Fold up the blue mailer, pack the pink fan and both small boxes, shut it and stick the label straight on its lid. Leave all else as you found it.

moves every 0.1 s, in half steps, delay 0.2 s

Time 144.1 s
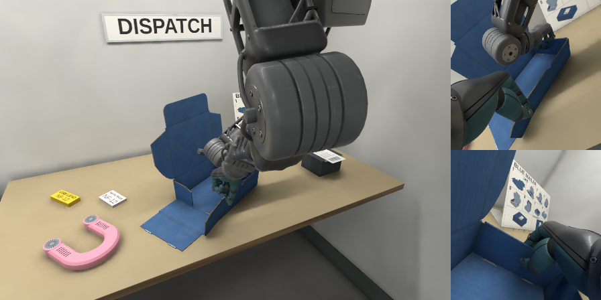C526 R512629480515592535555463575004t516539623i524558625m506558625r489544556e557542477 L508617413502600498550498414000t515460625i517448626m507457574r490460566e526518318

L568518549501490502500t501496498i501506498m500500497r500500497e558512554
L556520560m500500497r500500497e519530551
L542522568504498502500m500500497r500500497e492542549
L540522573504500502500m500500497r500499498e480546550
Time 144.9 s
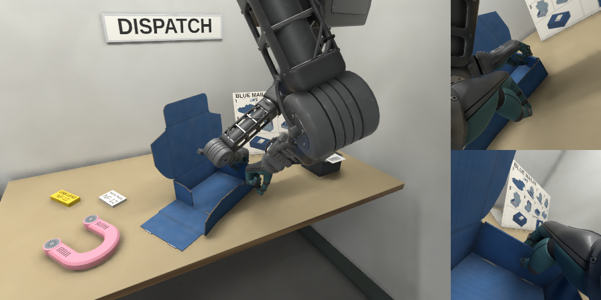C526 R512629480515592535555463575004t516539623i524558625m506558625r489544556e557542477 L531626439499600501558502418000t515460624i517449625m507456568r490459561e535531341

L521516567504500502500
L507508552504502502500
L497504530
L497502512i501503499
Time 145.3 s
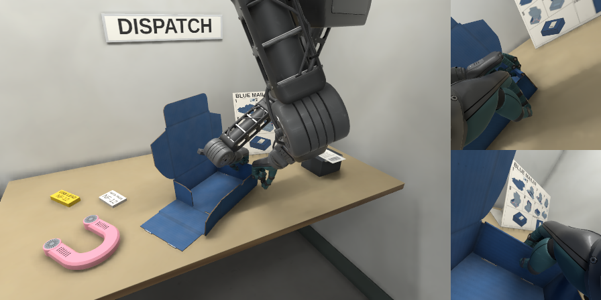C526 R512629480515592535555463575004t516539623i524558625m506558625r489544556e557542477 L535630454497600504557505418000t515461624i517449625m507456568r490459560e534536355

hold
Lt501496498
hold
L497500500
L492500503
L492500506
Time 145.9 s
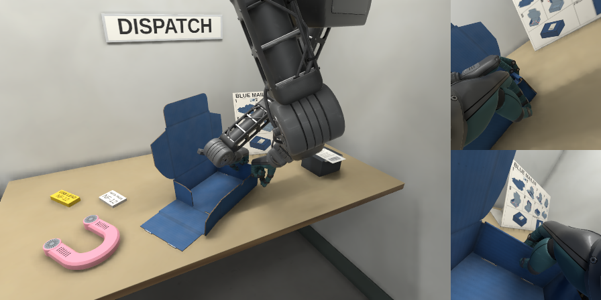C526 R512629480515592535555463575004t516539623i524558625m506558625r489544556e557542477 L535630455497600505557505418000t515460624i517449625m507457568r490459560e534536356

L490500507
L490500507
L490500507
R500500500500500500500 L502500499t500497499
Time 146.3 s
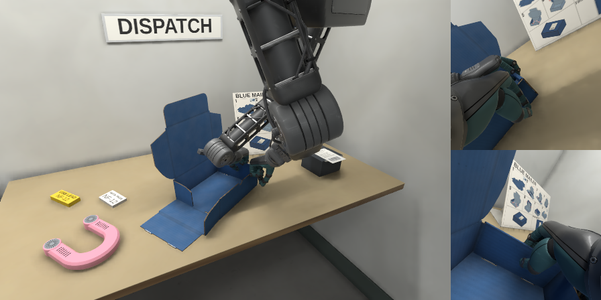C526 R512629480515592535555463575004t516539623i524558625m506558625r489544556e557542477 L533630457497600505557505418000t515461624i517449625m507457567r490459560e534537357

hold
hold
hold
hold
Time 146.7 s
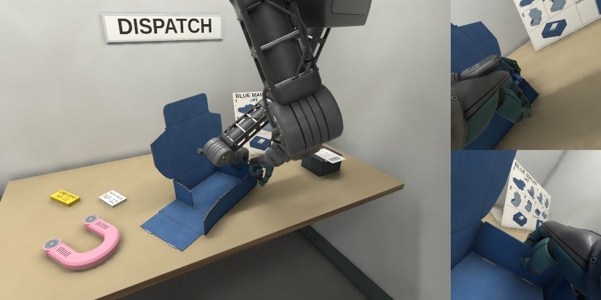C526 R512629480515593535555463575004t516539623i524558625m506558625r489543556e557542477 L533630456497600505557505418000t515461624i517449625m507457568r490459560e534537356

hold
R501502502t502522490i497487495m499488494
R501506502t502518492i497489496m500490495
R501508502t502516494i498491497m500492496 L502500499
R501512502t501514495i498492497
R502514503t501512495m499493496
R502518503t501512496i499493498m499493497 L503500498
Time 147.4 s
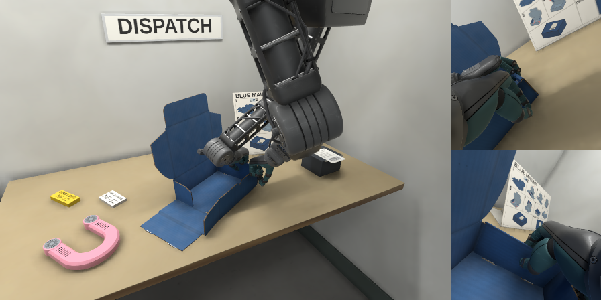C526 R512629480515593535555463575004t516539623i524559625m507559625r489543556e556542476 L533630456497600505557505418000t515461624i517449625m507457568r490459560e534536356

Rt501511496m499494497
R504520505t501510496
hold
Rt501510497m500494498
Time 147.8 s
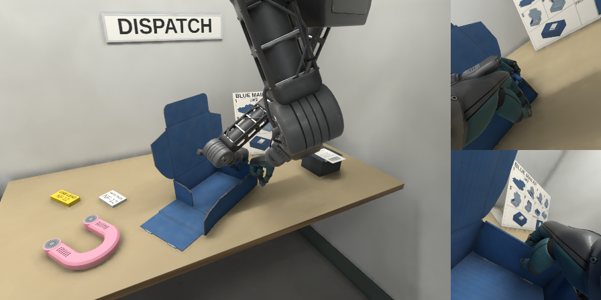C526 R512629480516592535555463575005t516539623i524559625m506559625r489544556e556542476 L534630456497600505557505418000t515461624i517449625m507457568r490459560e534536356

hold
Rt501510497i499494498
Rt501507497i499495498m500496498 L500498497
R504514505t500502499i500498499m500498499 L500498490
R504512505500500503500t500499500i500501500m500501500 L499496483
R504506505498500504500t500497500i500503500m500503500 L499494473497498500500
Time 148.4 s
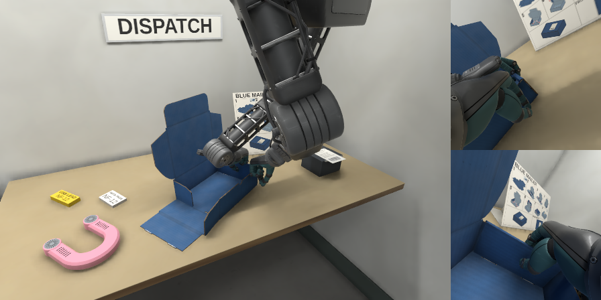C526 R512629480516593535555463575006t516538623i524559625m506560625r489544556e556542476 L534629455497600505557505418000t515461624i517449625m507457568r490459560e534536355

R504500505t500495500i500505500m500505500 L502492466
R504494505499500506500t500491501i500507500m500507500r501498503 L501492464
R502488503496498505500t499491501i500504500m500504500r501498507 L498492461499502498500
R504476505486498511500t499494501r500498508 L486496458499504498500
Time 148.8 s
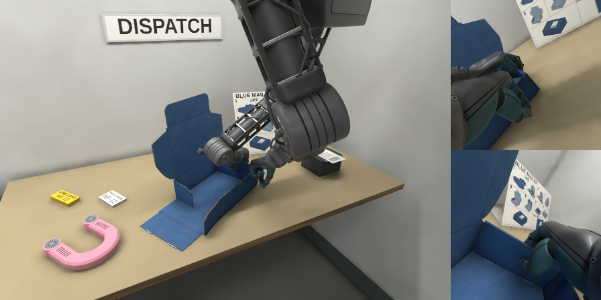C526 R513629481514593533556465575017t516532623i524564625m506565625r490543557e559543478 L533628448498600503558504418000t515461624i517449625m507457568r490459560e534534349

R504466505473498518500t500498501 L474500452497504500500
R505462506469496521500r500499503e581498554 L468502449497506500500
R505464506469496521500r500500502e587498532 L467500447499506498500
R505474506470496523500m500500501e583494520 L466500445499506498500
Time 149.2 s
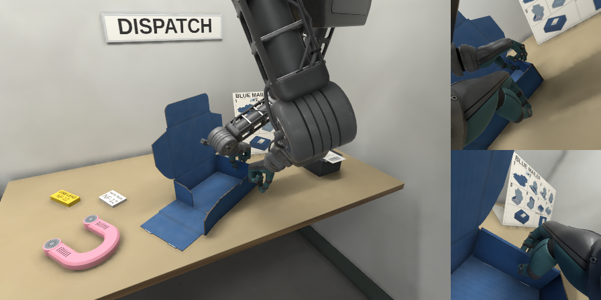C526 R513623481504598520557481580024t515527624i524566625m506567625r490541564e572543488 L530627440498600502555503417000t515461624i517449625m507457568r490459560e531532340

R506482508470496523500t500506500i500495500m500496501r500500501e572488525 L466502448500506500500
R506488511469496521500 L465502451498506501500
R504494509469496521500t500505500i500495500m500494500 L466502448497506500500
R506498508470496523500t500501499i499499500m500498499 L467500447499508498500
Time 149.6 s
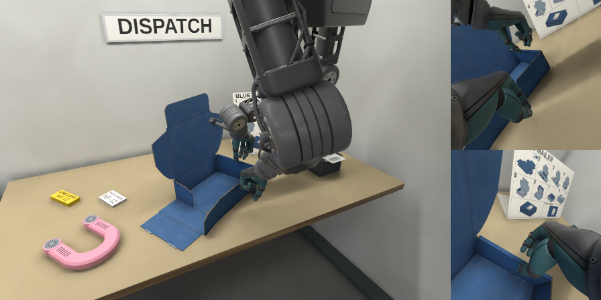C526 R514618482487599497555510583019t515530625i524564625m506565626r490540566e588541494 L522627428499600502551502414000t515461624i517449625m507457568r490459560e524529330

R506500508470496523500t500506498i499497499m500497498r500500499 L464500447499508498500e454484460
R504502509469496521500t500502500i500497500m500497500r501500500 L462500451498508501500e451484462
R504504509469496521500t500503500i500498500m500498500r500500499 L458502454498510501500e447484467
R507504510467496523500t501507498i499497499m500496499r500500497 L454502460499512498500
